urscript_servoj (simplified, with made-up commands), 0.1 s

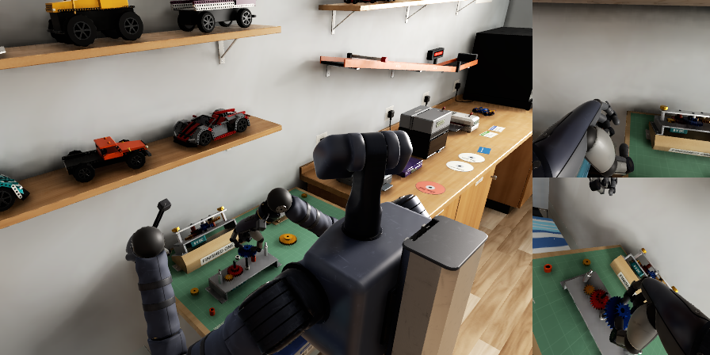R joints 44 18 -44 122 32 -103 34, 471 -26 104, 0 0 -100, 89 46 0, 12, tips 18 28 107, 18 65 108, 6 45 63, -10 42 56, -22 41 51. L joints 33 22 1 121 33 -100 56, 560 227 192, 26 -55 -79, -91 -42 0, 22, tips 16 -21 106, 17 -72 108, 6 -43 74, -10 -41 66, -21 -39 59. Torso joints 599. Base. Camera -296 554 848, 67 -59 -45, -67 -75 -3
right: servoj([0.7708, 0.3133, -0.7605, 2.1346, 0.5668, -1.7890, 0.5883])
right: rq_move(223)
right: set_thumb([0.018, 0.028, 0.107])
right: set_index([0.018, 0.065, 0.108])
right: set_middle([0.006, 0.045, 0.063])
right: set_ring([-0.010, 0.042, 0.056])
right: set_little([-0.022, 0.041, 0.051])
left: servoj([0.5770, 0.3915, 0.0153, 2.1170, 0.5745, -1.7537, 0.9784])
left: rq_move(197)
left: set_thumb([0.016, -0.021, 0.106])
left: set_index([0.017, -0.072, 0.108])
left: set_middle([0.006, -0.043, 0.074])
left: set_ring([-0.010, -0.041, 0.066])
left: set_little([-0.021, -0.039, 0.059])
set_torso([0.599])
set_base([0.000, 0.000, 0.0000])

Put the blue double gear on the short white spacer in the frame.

right: servoj([0.7481, 0.3111, -0.7861, 2.1260, 0.5338, -1.7550, 0.5871])
right: rq_move(255)
right: set_thumb([0.018, 0.034, 0.104])
right: set_index([0.019, 0.056, 0.104])
right: set_middle([0.006, 0.044, 0.063])
right: set_ring([-0.010, 0.043, 0.056])
right: set_little([-0.021, 0.041, 0.051])
left: servoj([0.5763, 0.3916, 0.0166, 2.1166, 0.5759, -1.7530, 0.9778])
left: rq_move(196)
left: set_index([0.016, -0.073, 0.108])
left: set_middle([0.006, -0.044, 0.074])
left: set_ring([-0.010, -0.041, 0.065])
left: set_little([-0.021, -0.039, 0.060])
set_base([0.000, 0.000, 0.0001])
